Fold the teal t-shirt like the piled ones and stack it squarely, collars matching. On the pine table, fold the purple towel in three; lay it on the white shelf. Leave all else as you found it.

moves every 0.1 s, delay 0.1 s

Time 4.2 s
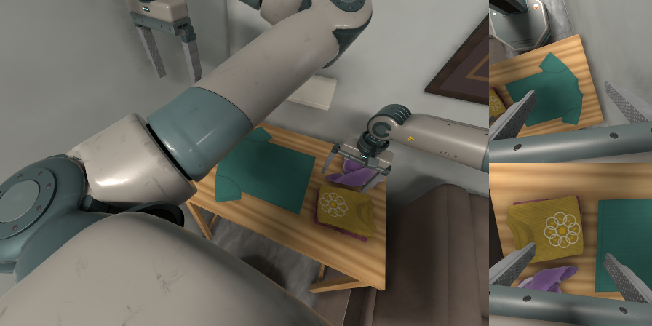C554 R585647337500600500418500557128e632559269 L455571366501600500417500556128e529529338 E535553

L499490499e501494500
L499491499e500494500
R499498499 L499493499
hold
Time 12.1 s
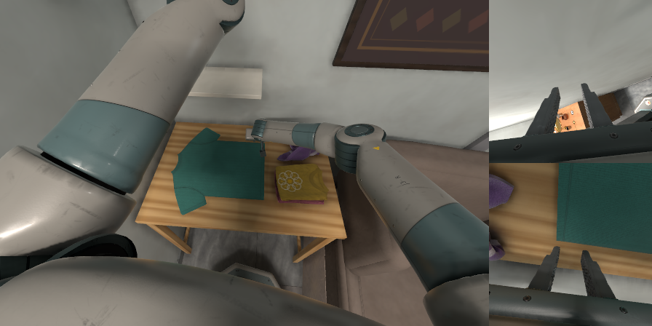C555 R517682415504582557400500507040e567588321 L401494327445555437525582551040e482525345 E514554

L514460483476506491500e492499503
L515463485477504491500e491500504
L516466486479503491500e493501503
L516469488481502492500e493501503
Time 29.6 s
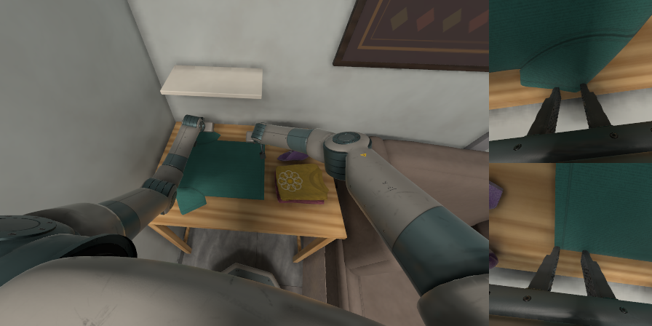C555 R517690418504582557400500507040e561594319 L446689443505574567400500507037e429638313 E514554

R501502499
R501501499
hold
hold
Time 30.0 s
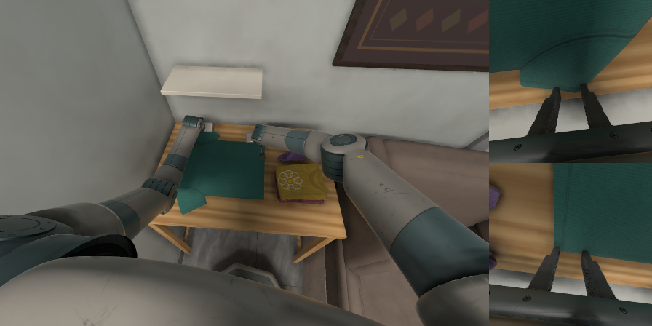C555 R517691418504582558400500507040e560595320 L446689444505574567400500507037e429638314 E514554

R500501499500500500493 L501504499499500500494
R499501499500500500490 L501504499499500500490
R498501499500500500490
R498501499500500500490 L500504498500500500490
R497501499 L500504498500500500490
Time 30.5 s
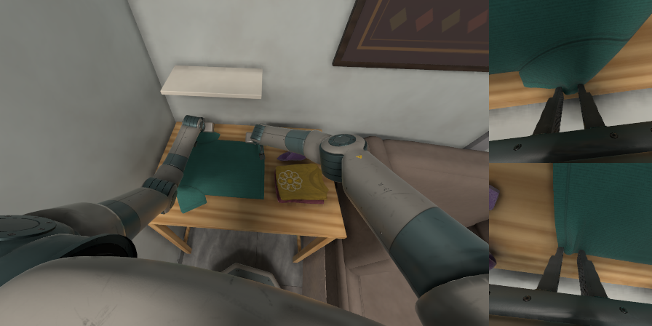C555 R517691419504582558400500507026e559595320 L446689444505574567400500507027e430638314 E514554

R497501499500500500492 L500504498499500501495
hold
R497501499500500501496 L500504498499500501492
R497501498 L500504498499500500500
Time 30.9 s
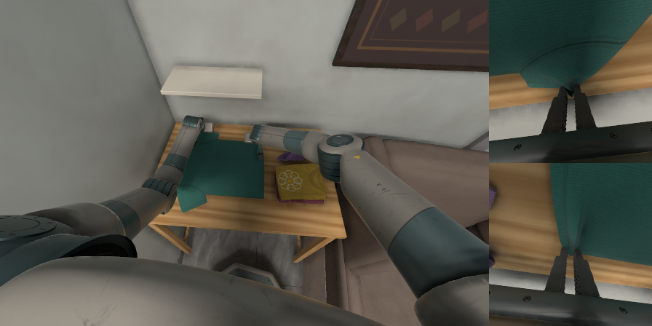C555 R516691419504581558400500507008e558595320 L446689444505574567400500507007e430638314 E514554

R497501498500500501495 L500504498499500500495
R496502498
R497502499499500500500
R497502498
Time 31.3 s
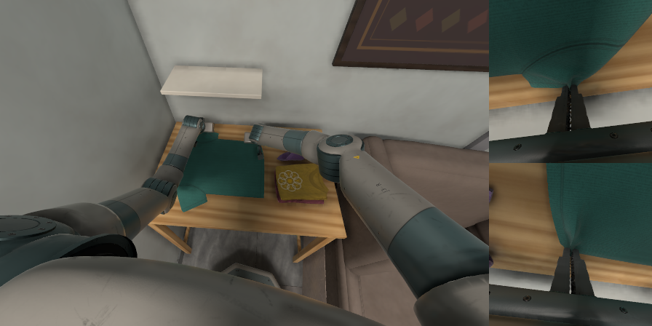C555 R515691419504581558400500507004e557595320 L446689444505574567400500507003e429638314 E514554

hold
hold
hold
hold
R500496498501500500500 L500494497501500500500
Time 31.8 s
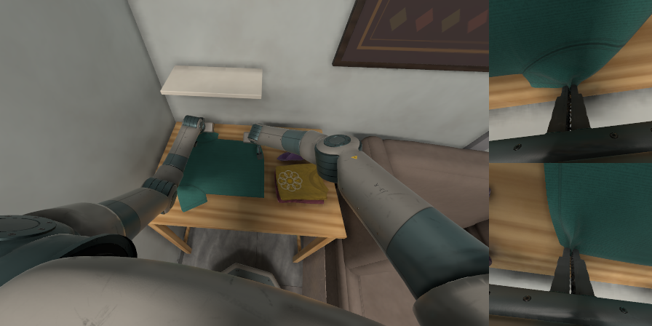C555 R514691419504582558400500507004e556595320 L446689444505574567400500507003e429638314 E514554

R500490497 L500485496502500500500
R500486496502500500500 L500476494503500500500
R500483495 L500470492504500500500
R501485493502500500500 L500471489504500500500
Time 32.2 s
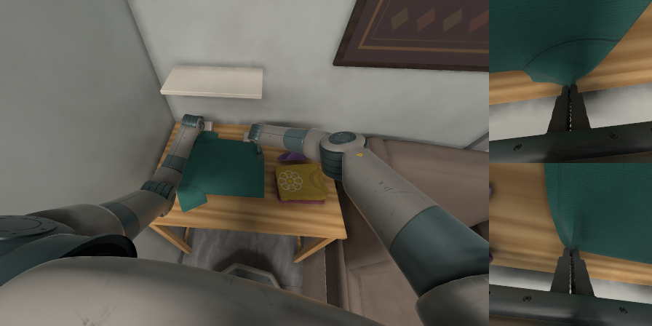C555 R514687417504581559400500507004e560592320 L446684442505572569400500507003e428639310 E514554

R501486493503500500500 L499472488504500500500
R500487493 L499474486504500500500
R501487492502500500500 L499475484504500499500
R501488491502500500500 L499476481504500499500
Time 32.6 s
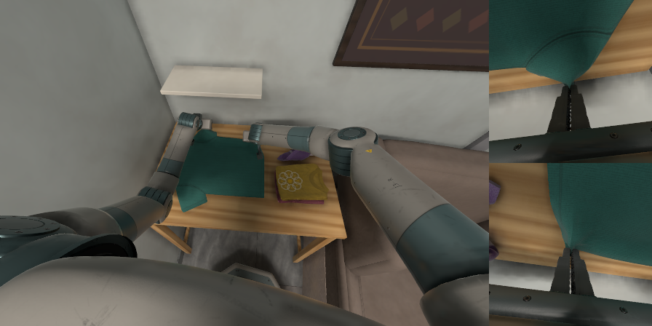C555 R514684416504579561400500507004e564590321 L445676439505569572400500507003e426641307 E514554

R500488490502500500500 L499477479504500500500
R500489489503500500500 L499478477505500500500
R500489489 L498479475504500500500
R500490488502500500500 L498481473503500500500
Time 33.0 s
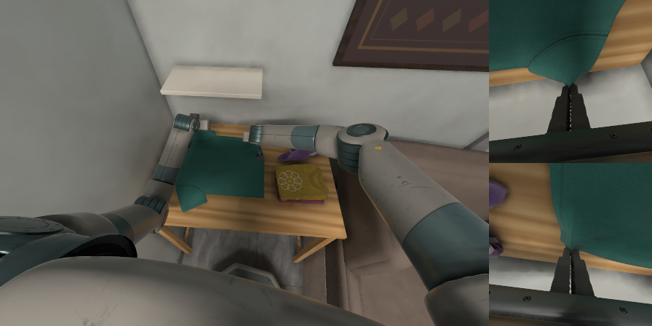C555 R514680413504577563400500507004e569588321 L445668431505565576400500507003e422646299 E514554

R500491487502500500500 L498483472
R500492486502500500500 L498485471501500500500
R500493486502500500500 L498487470
R500493486503500500500 L498488469
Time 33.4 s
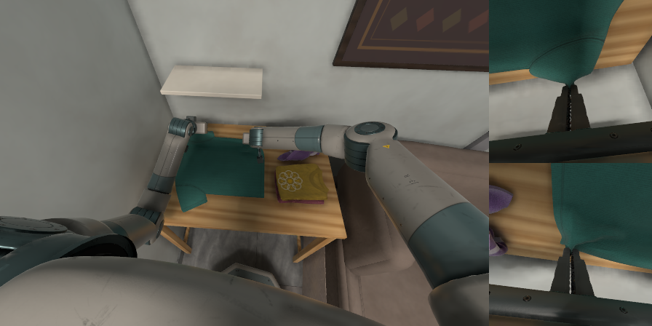C555 R514677409504576565400500507004e573586321 L444663421505564577400500507003e420649292 E514554

R500494485 L498490468
R500495485503500500500 L498492467501500500500
R500496485 L498493467
R500497485502500499500 L498496467
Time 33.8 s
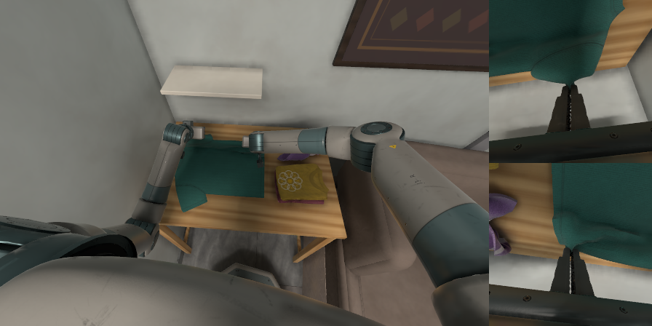C555 R514676404504574567400499507004e576586321 L443660411506564577400500507003e417651284 E514554

R500498485502500499500 L498498467
R500499485502500500500 L498500467
R500500486502500500500 L498501469
R500500489502500500500 L499501478
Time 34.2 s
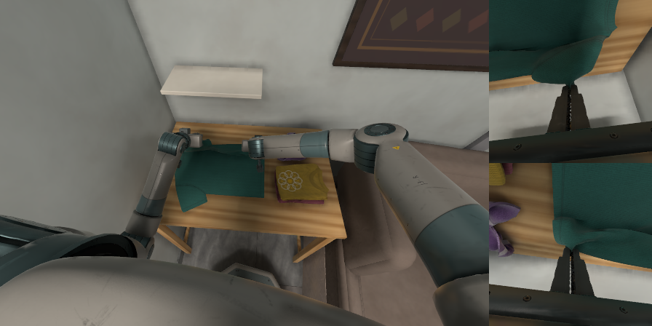C555 R513676400505573569400500507004e578587320 L442660402506563577400500507003e415653277 E514554

hold
L500500495
R501499499
hold
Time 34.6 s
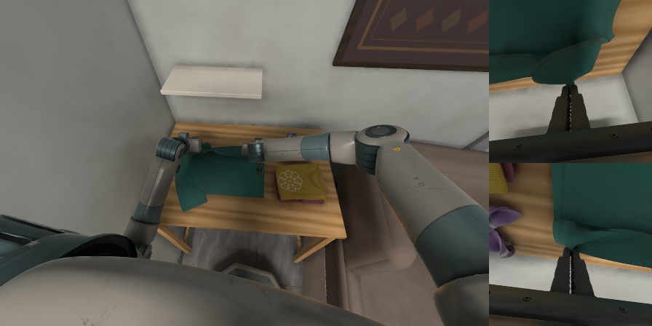C555 R513676398505572570400500507004e579588320 L442661398506563577400500507003e414654272 E514554

hold
hold
hold
R501500495502500500500 L500502491503500500500
R500501492504500500500 L499505483505500499500
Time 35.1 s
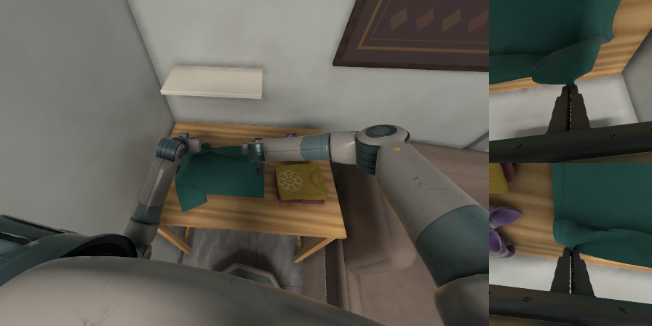C555 R513676398505571570400500507004e579588320 L442661397506563577400500507003e414654271 E514554

R500503488505500499500 L498508477507500499500
R500502487506500499500 L498508475507500499500
R500502488506500499500e497501500 L499509476507500500500
R500503489506500500500e490490506 L499510478507500500500
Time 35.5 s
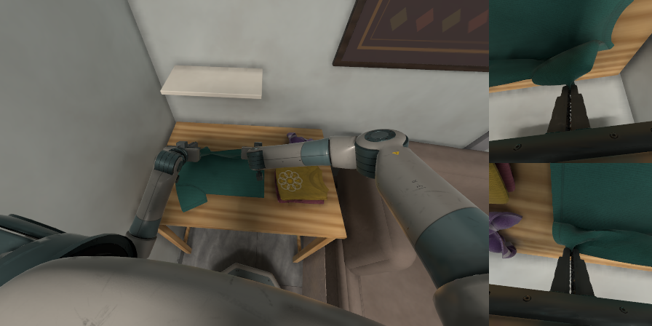C555 R513677395505567574400500507004e580590319 L441664390506557582400500507003e413656258 E514554

R500504490506500500500e483478511 L499511479507500500500
R500504490506500500500e475472514 L499511480507500499500
R501503490505500499500e471470514 L499510481506500499500
R502503490505500499500e469473512 L499510482506500500500
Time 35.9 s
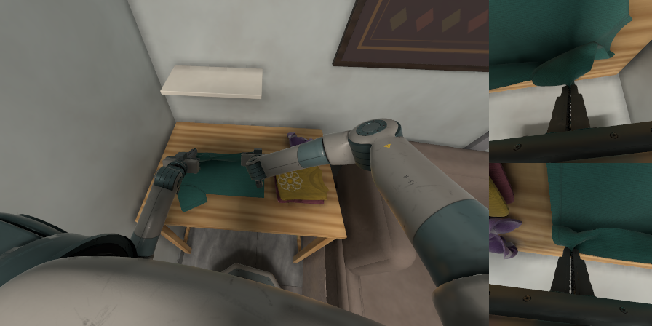C555 R513679392505561579400500506004e573582323 L441668383507550586400500508003e414656246 E514554

R503503491504501499500e470479509 L499511482505500500500
R502504491504501500500e469482507 L500512483505500500500
R502504492504501500500e470487505 L499512484505500500500
R502505492504500499500e472491503 L499512485505500500500
